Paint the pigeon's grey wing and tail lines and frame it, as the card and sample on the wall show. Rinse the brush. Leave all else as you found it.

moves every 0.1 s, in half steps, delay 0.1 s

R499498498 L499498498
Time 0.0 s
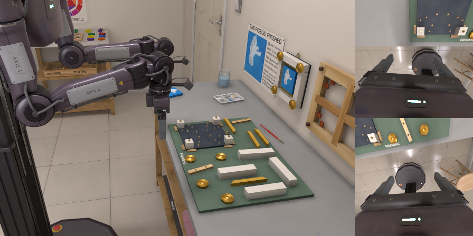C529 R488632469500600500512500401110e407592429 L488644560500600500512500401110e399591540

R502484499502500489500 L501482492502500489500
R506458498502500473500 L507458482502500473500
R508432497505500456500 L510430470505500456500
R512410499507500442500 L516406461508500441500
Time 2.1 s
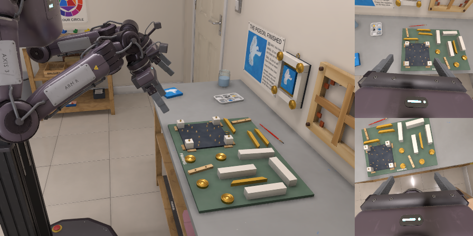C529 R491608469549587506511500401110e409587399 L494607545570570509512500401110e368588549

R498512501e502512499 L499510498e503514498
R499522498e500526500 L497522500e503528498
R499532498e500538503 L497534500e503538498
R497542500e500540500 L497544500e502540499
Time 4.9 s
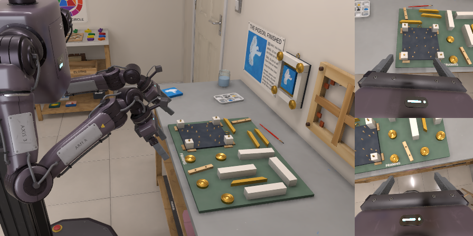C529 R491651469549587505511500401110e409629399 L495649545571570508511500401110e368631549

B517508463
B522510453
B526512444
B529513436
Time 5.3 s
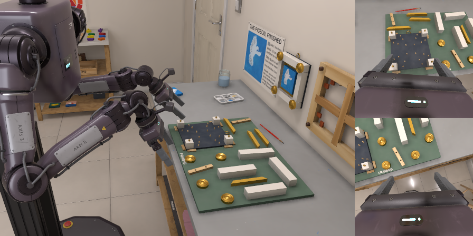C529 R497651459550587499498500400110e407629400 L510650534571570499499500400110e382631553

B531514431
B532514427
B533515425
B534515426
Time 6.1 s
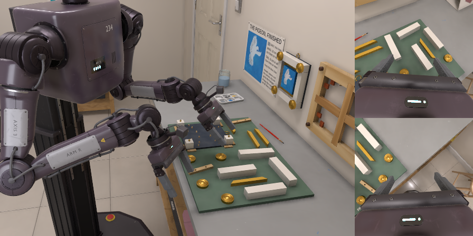C529 R505651422544587478456500410110e399629406 L549650484564571469456500410110e441631556

B520509456
B515507467
B509505478
B504502490
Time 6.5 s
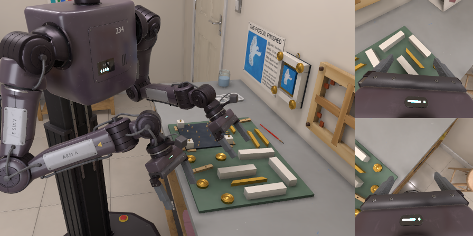C529 R505651410541587473444500417110e396629409 L556650466559571461445500416110e461631551

hold
hold
hold
hold
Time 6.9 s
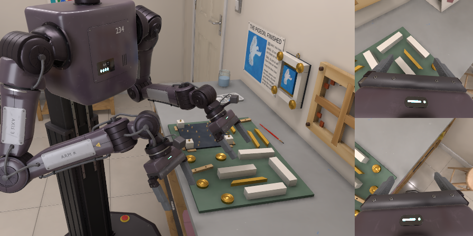C529 R504651410541587472444500417110e396629409 L556649466559570461445500417110e462631551

L515506524501492502460
L530512550502484503460
L545518574502478506460
L557524590503472508460
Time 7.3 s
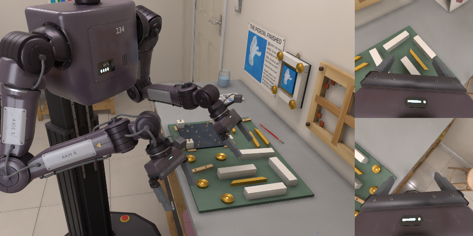C529 R504651410541587473444500417110e396629409 L561651473561572466452500413097e461631550

L562526596503468508470
L563524598503468508500
L563524600503468508500
L563526600503468508500
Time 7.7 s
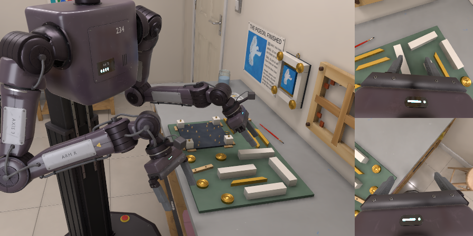C529 R504651410541587472444500417110e396629409 L577658497562577485477500403060e462633543

L561524599502470509500
L561524599502470509500
L560524597500468507500
L561524599500468507500
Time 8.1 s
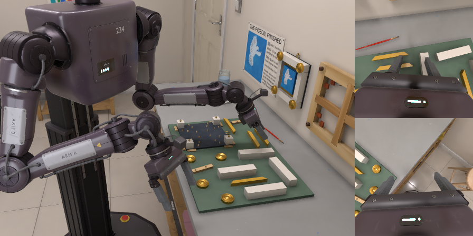C529 R504651410541587472444500417110e396629409 L589664516559581498497500400060e468634539

L561524599500468507500
L561524599499468508500
L559522596499468508500
L554520589500472507500
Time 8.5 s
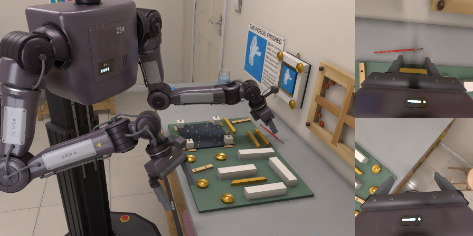C529 R504651410541587472444500417110e396629409 L603670538552585511522499402060e483633538

L541516572499478506500
L529510548500484503500
L514502525500492500500
hold
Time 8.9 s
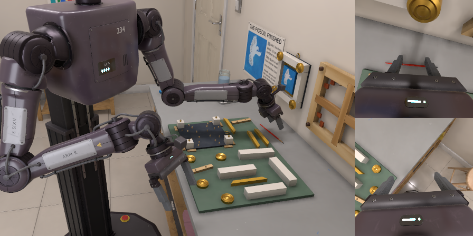C529 R504651410541587472444500417110e396629409 L612674552546587518537500407060e496630539

hold
hold
hold
hold
hold
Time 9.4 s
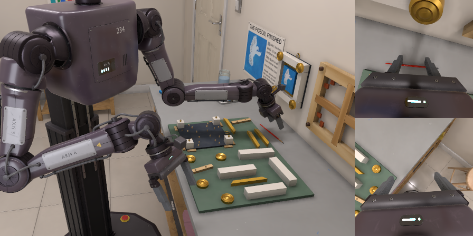C529 R504651410541587472444500417110e396629409 L612674553547587518537500407060e496629540

L496496498
hold
hold
hold
L500520497
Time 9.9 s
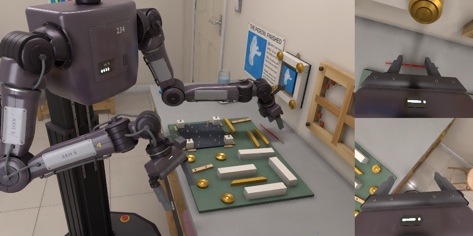C529 R504651410541587472444500417110e396629409 L612673552547587518537500407060e496629540

L501540494500502500500
L499538496
L498528497
L488518494
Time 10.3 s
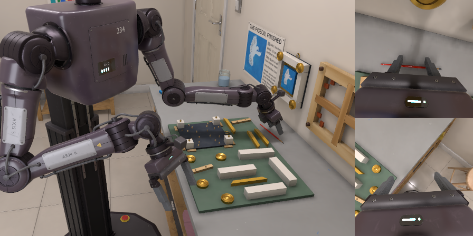C529 R504651410541587472444500417110e396629409 L613681552547587518536500407060e496629539

L480510493
L478502494
L480498493
L482498493
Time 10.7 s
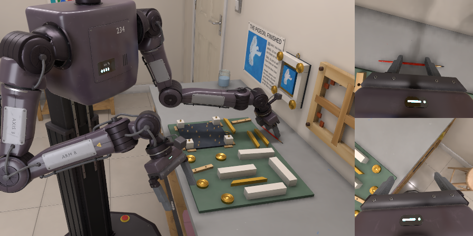C529 R504651410541587472444500417110e396629409 L609683550547587518536500407060e492631539

L486498495
L492498496
hold
hold
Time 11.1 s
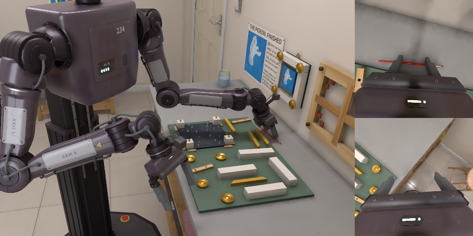C529 R504651410541587472444500417110e396629409 L607683549547587518536500407060e491631539

hold
hold
hold
hold
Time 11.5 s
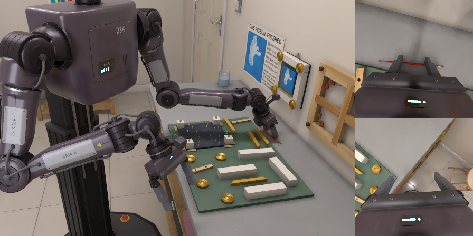C529 R504651410541587472444500417110e396629409 L607683549547587518536500407060e491631539

L496472501498496501460
L494452502498486504500
L492462506496462511500
L489482508490440517500
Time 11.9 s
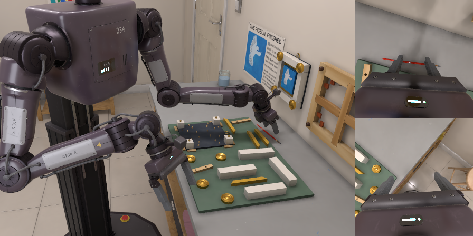C529 R504651410541587472444500417110e396629409 L606677550543588520544500410060e492631539

L488490507484430519500
L486494505482426519500
L485492504481426514500
L486490501478428511500
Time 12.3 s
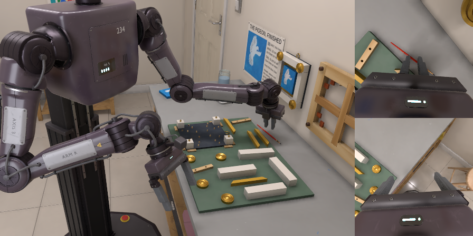C529 R505651410541587472444500417110e396629409 L604676551517595525584500446020e505626540

L487492500476428508500
L490494500476428505500
L493494500477430502500
L497494500479434498500
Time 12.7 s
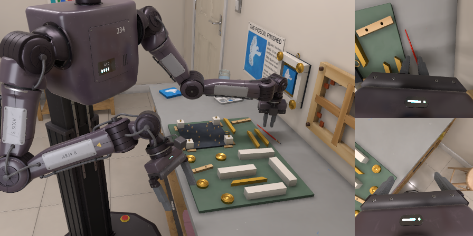C529 R504651410541587472444500417110e396629409 L602675551500599512600500500020e515620536

L499494498483448498500
L502494499489464498500
L500496500494482499500
hold
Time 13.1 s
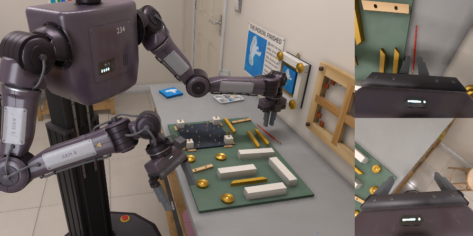C529 R504651410541587472444500417110e396629409 L603674551499600500594501535020e519617533

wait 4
L497496500
hold
hold
hold
L497524502
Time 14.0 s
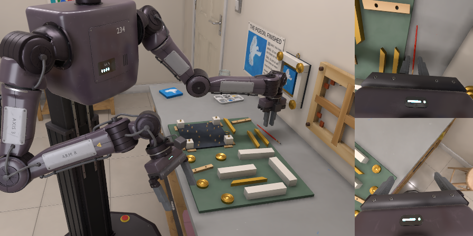C529 R504651410541587472444500417110e396629409 L603674551499600500594501535020e519616533

L498548504500500497500
L498550501
L498536501
L497518500
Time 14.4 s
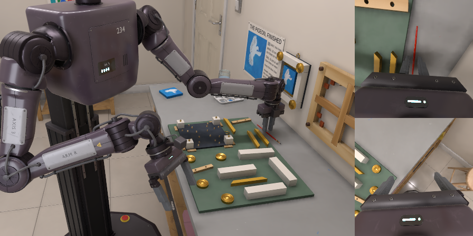C529 R504651410541587472444500417110e396629409 L603682552500600500594500535020e520616531

hold
L497500500500500500480
hold
hold
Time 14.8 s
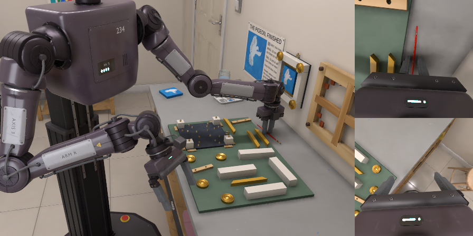C529 R504651410541587472444500417110e396629409 L603684552500600500594500535020e521616530

hold
hold
hold
hold
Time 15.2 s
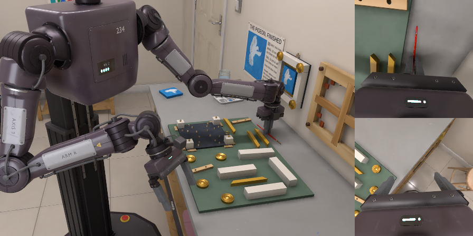C529 R504651410541587472444500417110e396629409 L603684552500600500594500535004e521616530

hold
L493472510
L486446525504502502500
L473448560511508504500
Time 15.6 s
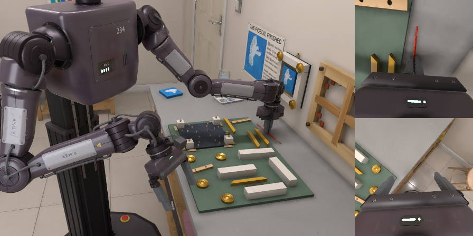C529 R505651410541587472444500417110e396629409 L602683553500600500594500535003e520616531

L457464597516512505500
L452472613519514506500
L452474613519514506500
L453474610521514504500
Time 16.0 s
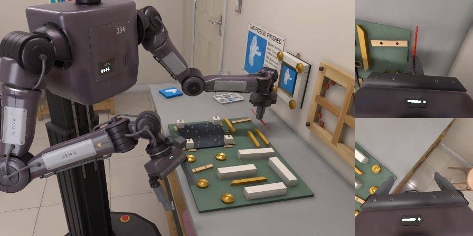C529 R504651410541587472444500417110e396629409 L595674572497599511596500527003e514619544

L453474610521514504500
L453476608521514504500
L453478608522514503500
L453480608522512503500
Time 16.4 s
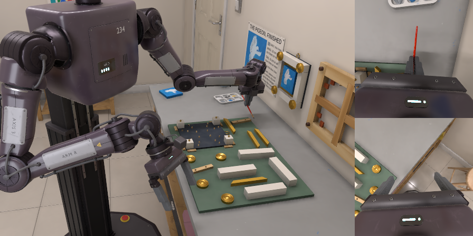C529 R504651410541587472444500417110e396629409 L585669596496596527599500516003e505620556

L452484606521512502500
L451486604521514502500
L449486603521514502500
L453484600521514502500e459506518
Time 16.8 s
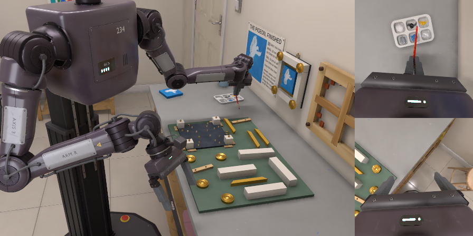C529 R504651410541587472444500417110e396629409 L575665620498591542600500506003e497621564

L455486594520512500500
L464490575516510498500
L473492550512508499500
L485494526507504500500
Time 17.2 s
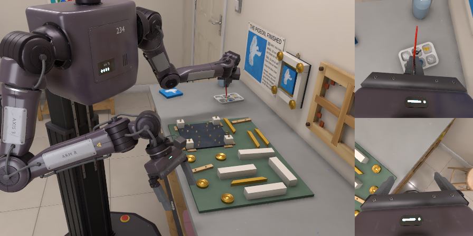C529 R504651410541587472444500417110e396629410 L566663641502584555600500496003e489622566

hold
hold
hold
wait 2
L499506518500500500509
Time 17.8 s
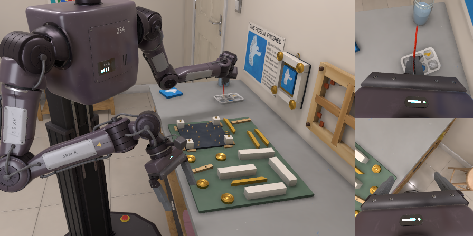C529 R504651410541587472444500417110e396629410 L564662644503582557600500494003e488623566

L502514539500500500509
L504518545500500500509
L500518540500500500509
L499518526502500499509
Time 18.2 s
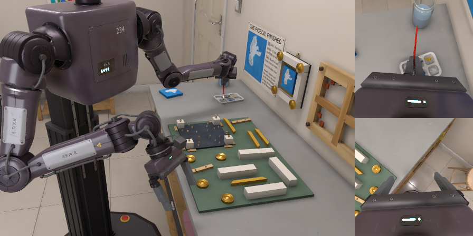C529 R504651410541587472444500417110e396629410 L565666652503582557600500495004e493620567

L497518510502500499509
L497512502500500500509
L497506502500500500509
L500504503500500500509
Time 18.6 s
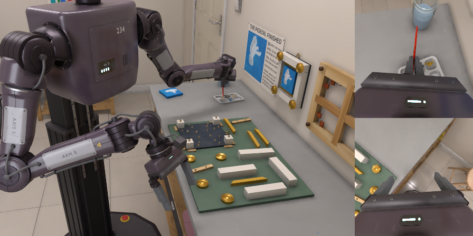C529 R504651410541587472444500417110e396629410 L565670655503582557600500495004e495620567

L498504504500500500509
L497502502500500500509
L497494500499500498509
L493470500499502498509
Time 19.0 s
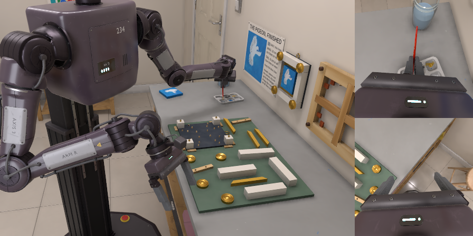C529 R504651410541587472444500417110e396629410 L565671656503582557600500495004e495620567

L482452503500506500509
L454466512496516501509
L430490520493526500509
L418500524493530500509
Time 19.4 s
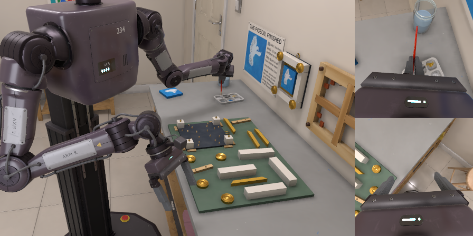C529 R504651410541587472444500417110e396629410 L560664657506583555599500488004e490622567

L418502521494530502509
L419502518494530502509
L418504517492530503509
L418504517492530503509
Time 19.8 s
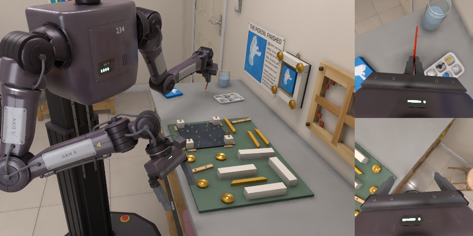C529 R504651410541587472444500417110e396629410 L540665662519586547593500463004e484628559

L418502514492530503509
L417502512494530505509
L417502512494528505509
L417504510494528505509
